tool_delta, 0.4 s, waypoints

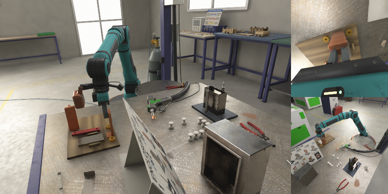R -207 430 796, 0 100 0, 24 0 -97, 12. Camera 562, -2 40 91, 100 5 0

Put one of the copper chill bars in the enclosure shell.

R545492429500500486488
